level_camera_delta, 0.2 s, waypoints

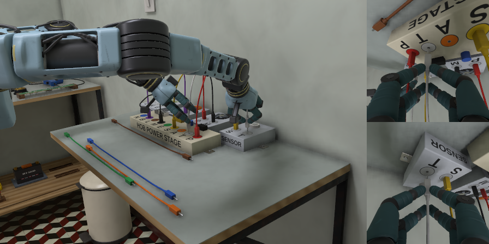R 168 303 980, 28 72 63, -91 -1 41, 4, tips 19 -11 129, 19 10 130, -19 5 128, -19 -5 128. L 0 299 1006, 69 72 4, -10 4 99, 4, tips 18 9 130, 19 -11 130, -19 -6 128, -19 4 128. Base. Camera 1199, -2 30 95, 100 7 0

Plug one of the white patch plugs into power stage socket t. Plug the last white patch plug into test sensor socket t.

R500508500500500500496t500528482i499458464m500464467r500536467 L500507500500500501496t500472482i501544461m500536467r500464467 B500500500
